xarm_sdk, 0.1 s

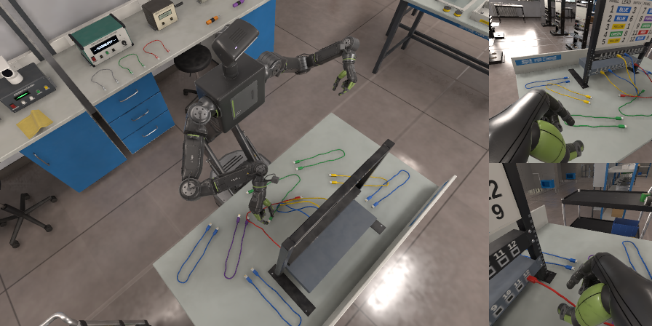R 522 -273 180, 63 6 -77, 11 -99 1, 14, tips 15 27 124, 15 67 125, 6 44 74, -10 40 66, -21 39 60. L 332 417 288, -11 -63 -77, -99 17 0, 14, tips 15 -27 124, 15 -67 126, 6 -43 74, -10 -41 66, -22 -40 59. Base. Camera 767 -560 1322, -39 31 -87, 69 72 -6
right.set_servo_cartesian([522.4, -273.4, 180.1, 179.1, -39.4, 7.0])
right.set_gripper_position(120)
right.move_thumb(14.7, 26.9, 124.0)
right.move_index(15.2, 67.1, 125.0)
right.move_middle(6.2, 43.8, 74.0)
right.move_ring(-10.0, 40.1, 65.9)
right.move_little(-21.1, 38.6, 59.7)
left.set_servo_cartesian([332.1, 417.2, 287.6, 179.8, -40.0, -99.4])
left.set_gripper_position(122)
left.move_thumb(15.0, -26.5, 124.4)
left.move_index(15.5, -67.2, 125.6)
left.move_middle(5.9, -43.5, 74.2)
left.move_ring(-9.6, -40.7, 66.3)
left.move_little(-21.7, -39.5, 59.3)
base.move(0.0, 0.0, 0.0)

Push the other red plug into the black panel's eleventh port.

right.set_servo_cartesian([492.6, -239.0, 185.1, 179.5, -39.7, 14.6])
right.set_gripper_position(121)
right.move_thumb(14.8, 26.7, 124.0)
right.move_index(14.5, 67.4, 124.9)
right.move_middle(6.1, 43.7, 74.1)
right.move_ring(-10.0, 40.2, 66.5)
right.move_little(-20.8, 38.6, 59.7)
left.set_servo_cartesian([332.2, 417.3, 287.5, 179.8, -40.0, -99.4])
left.set_gripper_position(123)
left.move_thumb(15.2, -26.5, 124.4)
left.move_index(15.3, -67.5, 125.6)
left.move_middle(5.7, -43.4, 74.2)
left.move_ring(-9.7, -40.7, 65.9)
left.move_little(-21.5, -39.6, 59.1)
base.move(0.2, 0.1, 0.0)
